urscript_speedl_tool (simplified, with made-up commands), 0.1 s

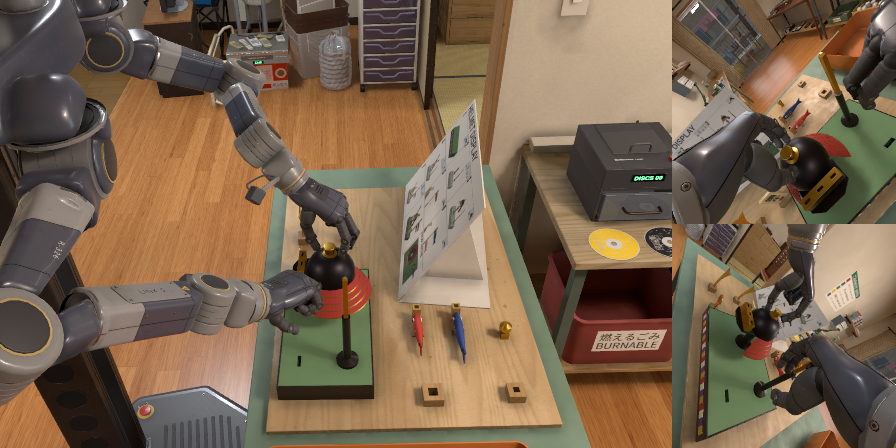R -84 784 716, 31 94 12, 56 -28 78, 32, tips 15 23 124, 24 70 125, 6 70 125, -10 41 66, -21 39 60. L -37 769 879, 6 100 -2, -96 6 29, 36, tips 15 -21 124, 24 -73 125, 7 -72 125, -10 -41 62, -21 -39 56. Base. Camera 975, -2 63 78, 100 3 0

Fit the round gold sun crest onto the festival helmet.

right: speedl(in_tool([0.000, 0.000, 0.000, 0.00, 0.00, 0.00]), a=5)
right: rq_move(169)
right: set_thumb([0.000, 0.000, 0.000])
right: set_index([0.000, 0.000, 0.000])
right: set_middle([0.000, 0.000, 0.000])
right: set_ring([0.000, 0.000, 0.000])
right: set_little([0.000, 0.000, 0.000])
left: speedl(in_tool([0.000, 0.000, 0.000, 0.00, 0.00, 0.00]), a=5)
left: rq_move(158)
left: set_thumb([0.000, 0.000, 0.000])
left: set_index([0.000, 0.000, 0.000])
left: set_middle([0.000, 0.000, 0.000])
left: set_ring([0.000, 0.002, 0.016])
left: set_little([0.000, -0.002, 0.014])
set_base([0.000, 0.000, 0.00])
